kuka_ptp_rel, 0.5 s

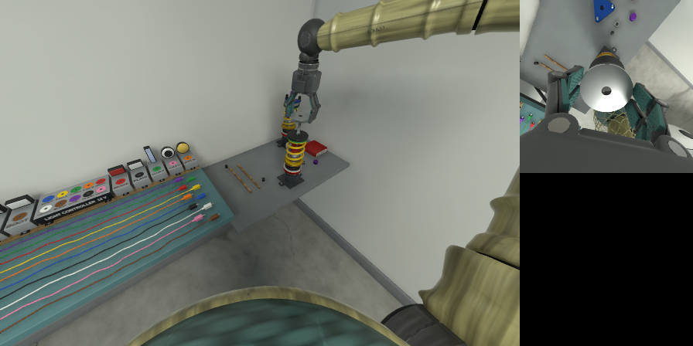R joints 148 39 37 98 129 78 80, 728 -290 1066, 1 -1 -100, -71 -70 0, 80. Torso joints 487. Base. Camera 132 -17 1342, 73 -14 -67, -19 -98 0

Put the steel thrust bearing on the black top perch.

PTP_REL {A1 -0.15, A2 0.08, A3 -0.13, A4 0.20, A5 -0.18, A6 -0.32, A7 0.06}
GRIP(67.6)
